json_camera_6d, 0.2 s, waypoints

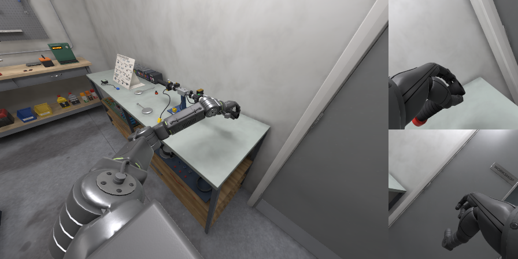R 512 216 224, 31 23 92, 37 -92 11, 31, tips 12 9 91, 13 69 91, 5 36 62, -8 34 55, -18 32 50. L 216 -78 682, 52 53 67, -58 80 -18, 26, tips 13 -19 104, 20 -58 105, 6 -58 105, -8 -36 47, -18 -35 43. Base. Head 43 40. Camera 551, 0 -77 -64
{"right": {"position": [0.512, 0.216, 0.224], "rotation": [-0.877, -0.310, 0.367, 0.371, -0.923, 0.106], "gripper": 0.031, "thumb": [0.012, 0.009, 0.091], "index": [0.013, 0.069, 0.091], "middle": [0.005, 0.036, 0.062], "ring": [-0.008, 0.034, 0.055], "little": [-0.018, 0.032, 0.050]}, "left": {"position": [0.216, -0.078, 0.682], "rotation": [0.628, 0.293, -0.721, -0.575, 0.799, -0.176], "gripper": 0.026, "thumb": [0.013, -0.019, 0.104], "index": [0.020, -0.058, 0.105], "middle": [0.006, -0.058, 0.105], "ring": [-0.008, -0.036, 0.047], "little": [-0.018, -0.035, 0.043]}, "base": [0.000, 0.000, 0.000], "head": [0.758, 0.695]}

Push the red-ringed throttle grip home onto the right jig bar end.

{"right": {"position": [0.512, 0.216, 0.224], "rotation": [-0.877, -0.310, 0.368, 0.371, -0.923, 0.106], "gripper": 0.031, "thumb": [0.013, 0.009, 0.091], "index": [0.013, 0.070, 0.091], "middle": [0.005, 0.036, 0.062], "ring": [-0.008, 0.034, 0.055], "little": [-0.018, 0.032, 0.049]}, "left": {"position": [0.217, -0.079, 0.681], "rotation": [0.642, 0.337, -0.689, -0.587, 0.794, -0.159], "gripper": 0.011, "thumb": [0.017, -0.051, 0.091], "index": [0.018, -0.041, 0.100], "middle": [0.005, -0.042, 0.098], "ring": [-0.009, -0.036, 0.047], "little": [-0.018, -0.035, 0.043]}, "base": [0.000, 0.000, 0.000], "head": [0.758, 0.695]}
